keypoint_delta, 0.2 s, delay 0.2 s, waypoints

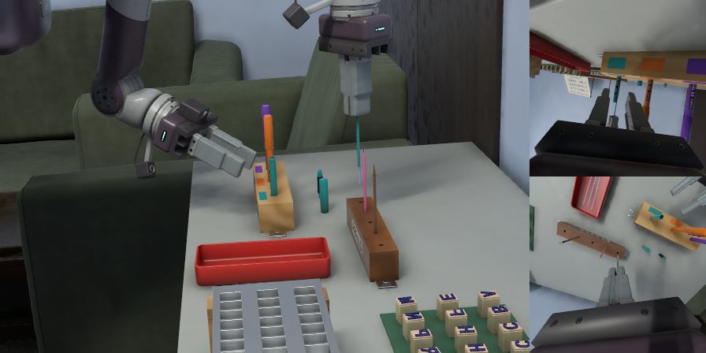R 109 286 1174, 0 100 0, -60 1 80, 3. L -57 375 1234, 82 43 -37, 41 0 91, 30. Base. Camera 466, -2 31 95, 100 6 0

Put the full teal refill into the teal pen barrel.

R482470509497501504502501497 L500501499501499501501499501 B500499500
